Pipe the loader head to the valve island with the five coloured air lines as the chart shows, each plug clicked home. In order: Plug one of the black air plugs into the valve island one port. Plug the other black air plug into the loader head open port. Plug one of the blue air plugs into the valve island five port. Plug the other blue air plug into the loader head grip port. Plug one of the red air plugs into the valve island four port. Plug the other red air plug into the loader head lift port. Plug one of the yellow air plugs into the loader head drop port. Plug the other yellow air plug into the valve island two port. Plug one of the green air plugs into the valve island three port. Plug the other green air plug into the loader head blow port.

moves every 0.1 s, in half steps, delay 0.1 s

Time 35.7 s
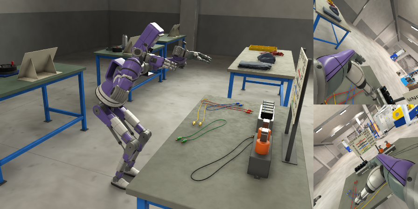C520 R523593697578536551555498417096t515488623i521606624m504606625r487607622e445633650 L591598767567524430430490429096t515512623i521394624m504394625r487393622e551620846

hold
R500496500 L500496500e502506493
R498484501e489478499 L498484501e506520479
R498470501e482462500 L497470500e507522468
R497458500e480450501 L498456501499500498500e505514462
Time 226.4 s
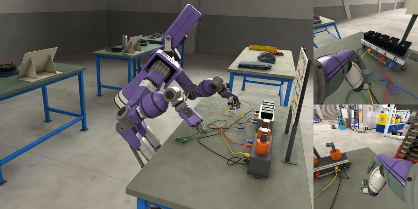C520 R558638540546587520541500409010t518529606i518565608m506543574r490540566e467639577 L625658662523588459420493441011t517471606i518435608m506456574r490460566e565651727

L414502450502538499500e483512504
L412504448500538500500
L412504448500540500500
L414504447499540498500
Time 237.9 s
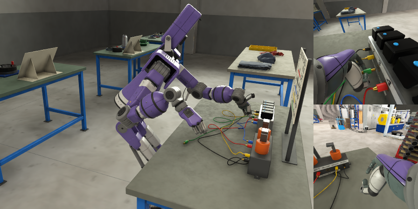C520 R558638540546587520540500409010t518529606i518565608m506543574r490540566e467639577 L659674669541588477470489405003t517467607i522442608m507455562r490456555e575640705

Li498509495
hold
hold
hold
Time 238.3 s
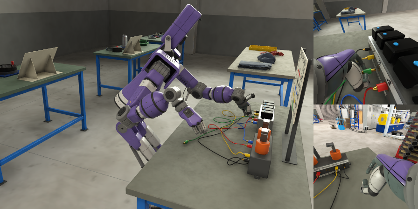C520 R558638540546587520540500409010t518529606i518565608m506543574r490540566e467639577 L659674669541588477470489405004t518467607i519442608m507455562r490456555e575640705

L504498499504498507500e519476495
L508494501506494516500
L510494499505496512500e527464488
L507498496e517478499
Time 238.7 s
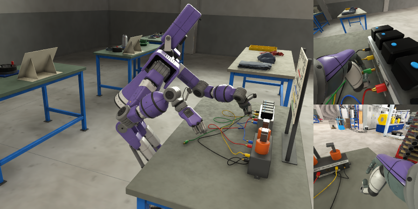C520 R558638540546587520540500409010t518529606i518565608m506543574r490540566e467639577 L660673669536591480473490404004t518467607i519442608m507455562r490456555e580634703

L507498499e513486503
L509498498498500501500e509486498
L509502498e507488496
L507500496e509486498
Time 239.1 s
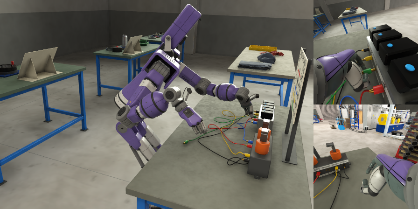C520 R558638540546587520540500409010t518529606i518565608m506543574r490540566e467639577 L662673669534592480473490404004t518467607i518442608m507455562r490456555e582631703

L507500496e509488498
L509500495t502490495i502512494e507488496
Lt502488494i502513492
Lt503486493i503515491
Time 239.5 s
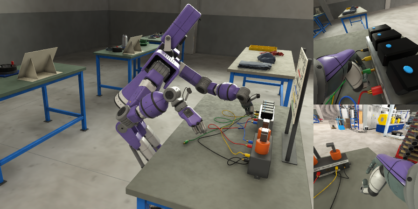C520 R557638541546587520540500409010t518529606i518565608m506543574r490540566e467639577 L662673669534592481474490404003t516466606i519442608m507455562r490456555e583630703

Lt504485492i501517489
Lt505483491i497517488
hold
L501500502i503517489
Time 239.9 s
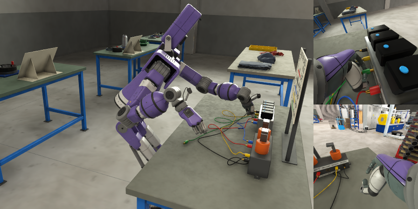C520 R558639540546587520540500409010t518529606i518565608m506543574r490540566e467639577 L663673668535592480473490404003t515466606i519442608m507455562r490456555e583629703

Lt504487493i502513492
Lt504490495i501511494
Lt505487494i502513492
L506500501500496500500t505485492i503515491
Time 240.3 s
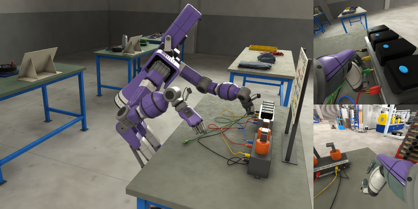C520 R558638540546587520540500409010t518529606i518565608m506543574r490540566e467639577 L663673668535592480473490404003t515466606i518442608m507455562r490456555e583629703

L510500499501494502500t505484491i503516489e508480488
L513498497501494502500t505483491i503517489e511474483
L515498496500492500500e509470477
L515498496500492500500i502517489e507470474
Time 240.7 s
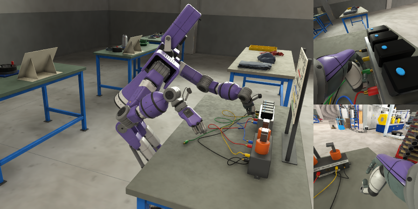C520 R558638540546587520540500409010t518529606i518565608m506543574r490540566e467639577 L665673668535592482477490403003t515466606i520442608m507455562r490456555e585625699

L516498494500494500500e505470472
L516498494500496500500t508483491e506474476
L516498494e504478483
Le504484489
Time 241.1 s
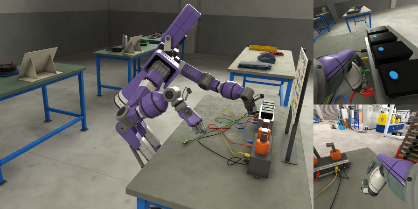C520 R557638540546587520540500409010t518529606i518565608m506543574r490540566e467639577 L666673667535592484481490402003t513466606i519442608m507455562r490456555e586621696

Lt506483490
L504498502
L500498503499504498500
L495500504500506500500e505510527
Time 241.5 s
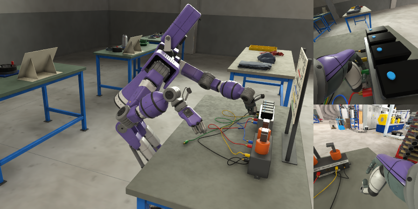C520 R558638540546587520540500409010t518529606i518565608m506543574r490540566e467639577 L666673667535592483480490402002t513466606i519442608m507455562r490456555e586622698

L492500506500506500500e505506527
L492500506e504504520
L494500505501502502500
hold
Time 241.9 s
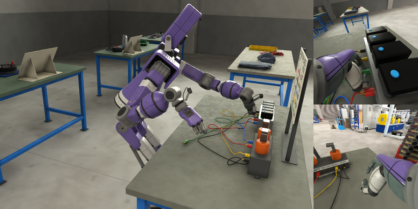C520 R558639540545587520540500409010t518529606i518565608m506543574r490540566e467639577 L666673667535592482477490403003t515466606i519442608m507455562r490456555e587622701

hold
hold
Lt502491495i501509495
Lt499500500i500501500
Lt500501500i500499500
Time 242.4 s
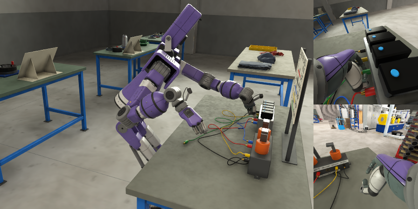C520 R558639540546587520540500409010t518529606i518565608m506543574r490540566e467639577 L666673667535592482476490403004t515467607i518442609m507455562r490456555e587622701

L495500504t500502500i500499500
Lt500502500i500498499
Lt500503500i500498499
Lt500505500i499494499m500501504r500502504
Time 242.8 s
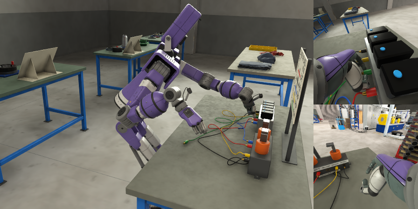C520 R558638540546587520541500409010t518529606i518565608m506543574r490540566e467639577 L665673668535592482476490403008t515470607i519440608m507455562r490456555e586623702

Lt501503499i499495500m500502507r500501505
Lt502502499i499497500m500501508r500501505
Lm500500506r500501505
L500494497t502501500m500500504r500501505
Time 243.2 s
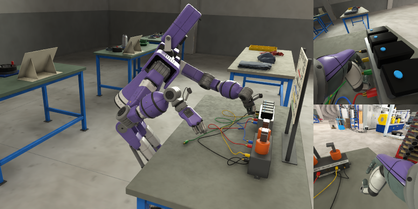C520 R558638540546587520540500409010t518529606i518565608m506543574r490540566e467639577 L665673668535592482476490403012t517472606i517435608m507457571r490458562e586623702

L502482496m500500503r500501504
L496466498500502497500t501500500
L484454503t500498500r500501501
L463448512500500500500
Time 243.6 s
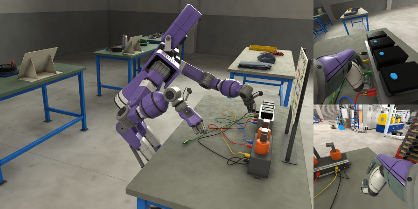C520 R558639540546587520541500409010t518529606i518565608m506543574r490540566e467639577 L664666668536592482475491404012t518472606i517435608m507457574r490460566e587622705

L443438519
L435440525e503510557
L441446523e516474562
L444448523e533422574
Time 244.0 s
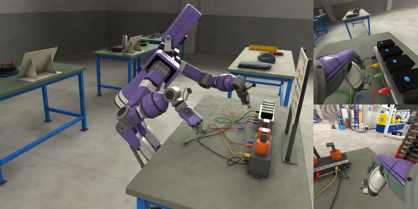C520 R558638540546587521541500409010t518529606i518565608m506543574r490540566e467639577 L651653672536591481475490404011t518471606i517435608m507457574r490460566e589622718

L444450526e536394574
L443454532e525398565
L448456531e514412551
L458462525e505432535
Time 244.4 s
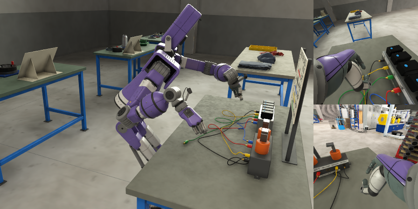C520 R558638540546587520541500409010t518529606i518565608m506543574r490540566e467639577 L639643678537591482475491404011t518471606i517435608m507457574r490460566e594602732

L467470517e502448524
L476478512e502462514
L487486506e501478507
hold
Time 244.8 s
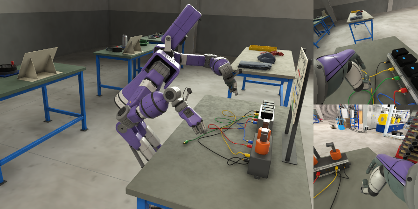C520 R558639540546587520540500409010t518529606i518565608m506543574r490540566e467639577 L634638680536591482475490404011t518471606i517435608m507457574r490460566e594594736

hold
hold
L500500500
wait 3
B499498499
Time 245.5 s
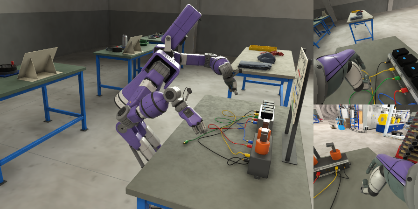C520 R558638540546587520540500409010t518529606i518565608m506543574r490540566e467639577 L634638680535592482476490404011t518471606i517435608m507457574r490460566e594594736

B498494497
B497490496
B496486494
B495482493
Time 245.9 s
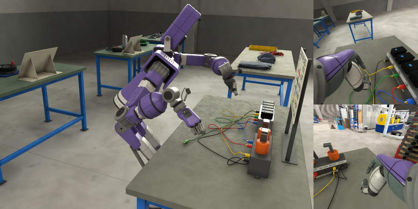C520 R555638536546587520539500408010t518529606i518565608m506543574r490540566e464639573 L632638675535592481474490404011t518471606i517435608m507457574r490460566e593594731

B494479491
B493477490
B492475489
B491472488
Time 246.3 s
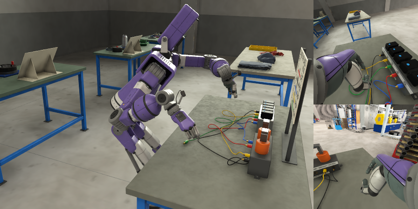C520 R546638525546587518537500407010t518529606i518565608m506543574r490540566e457639565 L628638661535592480472490405011t518471606i517435608m507457574r490460566e591594719

B490469486
B489466485
B489465485
B489464485
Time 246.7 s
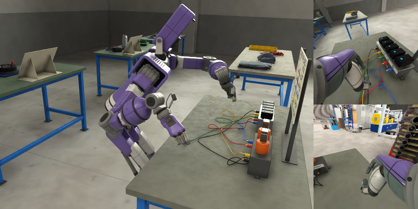C520 R533639509547587517533500405010t518529606i518565608m506543574r490540566e446639553 L621638642534592479467490406011t518471606i517435608m507457574r490460566e586594701

B488462484
B488461483
B488461483
B488461483
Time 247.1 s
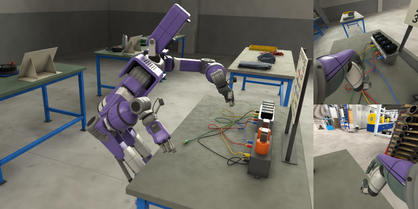C520 R518639491548587514528500404010t518529606i518565608m506543574r490540566e433639540 L612638620533592477463490408011t518471606i517435608m507457574r490460566e580594681

B488462483
B488462483
B488463484
B488464485
